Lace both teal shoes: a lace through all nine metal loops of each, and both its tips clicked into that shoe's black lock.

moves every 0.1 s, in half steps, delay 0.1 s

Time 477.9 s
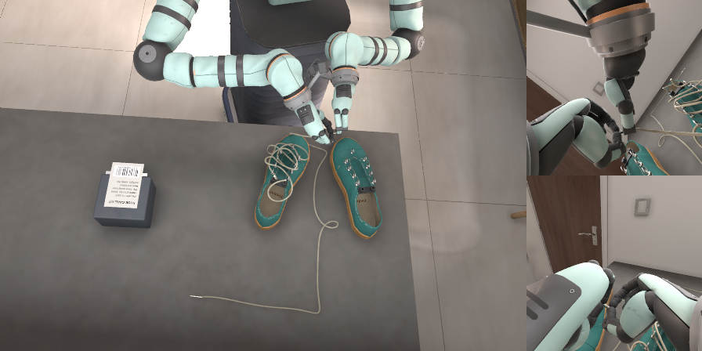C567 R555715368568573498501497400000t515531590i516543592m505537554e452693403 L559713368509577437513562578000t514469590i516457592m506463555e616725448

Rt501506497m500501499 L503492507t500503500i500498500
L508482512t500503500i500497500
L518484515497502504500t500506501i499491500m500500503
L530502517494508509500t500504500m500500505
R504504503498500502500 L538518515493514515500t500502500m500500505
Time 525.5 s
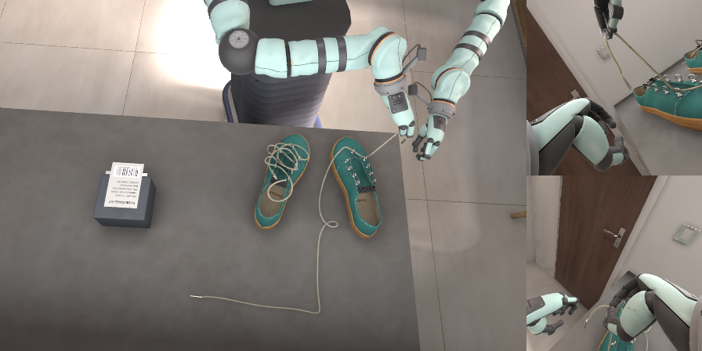C567 R594702366538592500511495401000t515533591i516543592m505538553e500670392 L614735365468584456507548588007t515475590i515446592m506464562e665690466

L498492502502500514500
L497488504503500529500
L499488504504500535500
L497490504504500535500
L497490506504500537500
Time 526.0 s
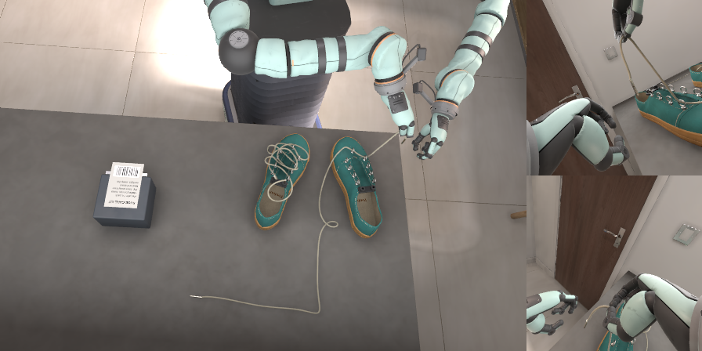C567 R594702366538592500511495401000t515533591i516543592m505538553e500670392 L614733365454578458498546589007t515475590i515446592m506464562e666691467

L497490506502502537500
L497490504502502537500
L495488503504500535500
L495490505504500535500
L493490505504500537500
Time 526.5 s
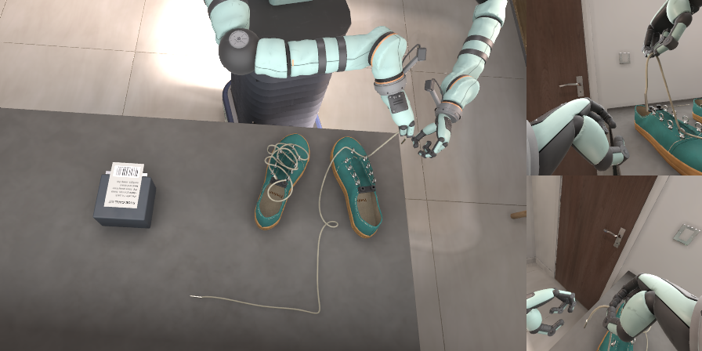C567 R594702366538592500511495401000t515533591i516543592m505538553e500670392 L612730366427557461482539590007t515475590i515446592m506464562e665694469

L491490505504500537500
L491490505504500537500
L491490505504500537500
L489490504504502535500
L487492504504500535500
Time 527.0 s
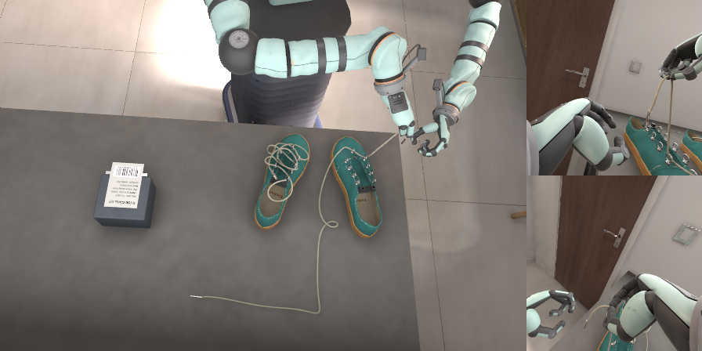C567 R594702366538592500511495401000t515533591i516543592m505538553e500670392 L610728367412529464471527592007t515475590i515446592m506464562e663699469

L485490504502500537500
L485490504504500537500
L485492504504500535500
L485492504504500535500
L485490506504500537500
